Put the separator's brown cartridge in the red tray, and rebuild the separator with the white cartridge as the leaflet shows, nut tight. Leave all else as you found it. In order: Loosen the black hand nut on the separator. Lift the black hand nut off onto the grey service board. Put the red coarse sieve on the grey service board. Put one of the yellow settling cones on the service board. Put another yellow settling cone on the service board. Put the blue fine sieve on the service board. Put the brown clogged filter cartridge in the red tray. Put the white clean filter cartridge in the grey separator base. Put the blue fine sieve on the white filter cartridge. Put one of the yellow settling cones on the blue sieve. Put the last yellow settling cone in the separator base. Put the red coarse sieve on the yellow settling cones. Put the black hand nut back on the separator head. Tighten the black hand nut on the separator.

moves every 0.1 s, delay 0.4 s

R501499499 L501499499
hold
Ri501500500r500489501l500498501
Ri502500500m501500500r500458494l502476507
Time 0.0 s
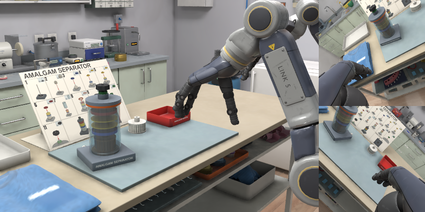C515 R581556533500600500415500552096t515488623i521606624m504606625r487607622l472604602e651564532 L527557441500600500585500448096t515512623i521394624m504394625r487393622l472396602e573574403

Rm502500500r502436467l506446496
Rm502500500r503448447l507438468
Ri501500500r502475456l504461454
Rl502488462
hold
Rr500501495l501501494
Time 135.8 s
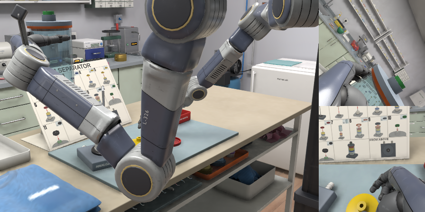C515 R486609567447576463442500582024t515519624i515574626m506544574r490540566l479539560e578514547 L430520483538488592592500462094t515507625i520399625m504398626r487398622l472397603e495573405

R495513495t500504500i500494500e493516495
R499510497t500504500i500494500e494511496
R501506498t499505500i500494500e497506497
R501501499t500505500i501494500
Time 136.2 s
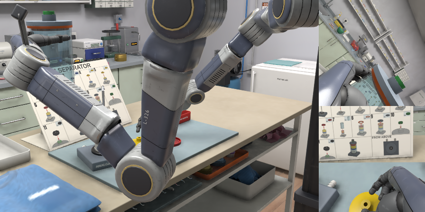C515 R484613565447576462442500582017t515524624i515569626m506544574r490540566l479539560e577519546 L430520483538488592592500462094t515507625i520399625m504398626r487398622l472397603e495573405

Rt499500500i500497500
Rt500505498i501493497m500500499l500500499
Rt501511497i502488496m500500497r500500497l501500497
R501498498t501515495i502485494
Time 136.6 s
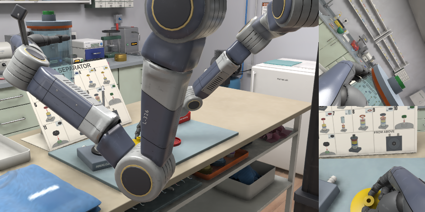C515 R482617564447576462442500581010t515528625i515563626m506544574r490540566l479539560e576524544 L430520483538488592592500462094t515507625i520399625m504398626r487398622l472397603e495572405

R501490498i502486495m500500497r500500497
R501478499500501500500t501513497i502488496m500500497r500500497l501501497
R501463498500502500500t501508498i501492498m500500497
R500452497500503500500t501506499i501494499m500500497r500500497
R497448493500503500500t501507498i501493498m500500497r500500497l500500498
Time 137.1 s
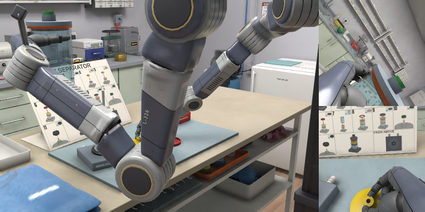C515 R482617564448576463442500582007t516530624i516560625m506544572r490540564l479539558e576524544 L430520483538488592592500462094t515507625i520399625m504398626r487398622l472397603e495572405

R493448487500503500500t501509498i501491497m500500497l500500498
R489449483500503500500t501510497i501489496m500500497r500501498
R488449481500503500500t501512497i501488496m500500497r500501498l500501498
R487449480500503500500t501514496i502487496
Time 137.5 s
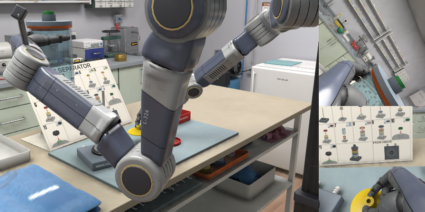C515 R482603564447577464445500583008t515530624i516561626m506544568r490540561l479540555e585517546 L430520483538488592592500462094t515507625i520399625m504398626r487398622l472397603e495572405

R487450480500504500500t502515496i503486495m500501498r499501499
R487450480500503501500i502486495r499501499l500501499e493484504
R487451479500503501500e489479505
R482459473500504500500r500501499e479485504
